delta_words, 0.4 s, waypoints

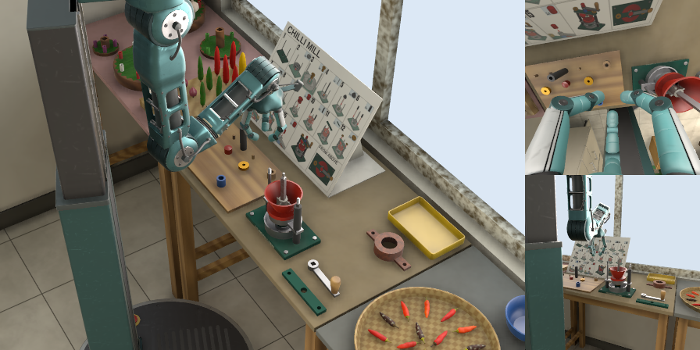R 6 1400 1663, 0 100 0, -10 0 -100, 29, tips 0 -23 152, 20 11 152, -20 12 152. Base. Camera 1590, 0 68 73, 100 0 0

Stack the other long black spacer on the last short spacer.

R left 53 down 66 away 138 ccw 5 close 1t500500500i500500500m500500500 B500500500
